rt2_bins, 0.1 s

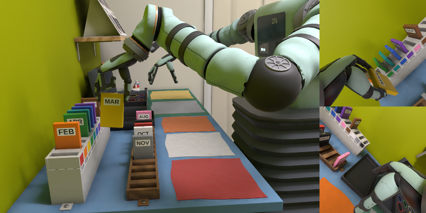R 415 -215 179, 0 0 -100, 100 0 0, 81, tips 13 -10 103, 18 89 104, 3 90 105. L 566 198 210, 9 0 -100, -100 1 -9, 33, tips 13 -8 105, 13 -70 105, 5 -37 53. Base. Camera 480 829 345, -4 -97 -25, -100 5 -3

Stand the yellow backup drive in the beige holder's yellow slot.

0 128 128 128 128 128 128 0 128 128 128 128 128 128 128 128 128 140 134 127 127 126 128 197 128 128 128 128 128 128 128 128 128 128 128 128
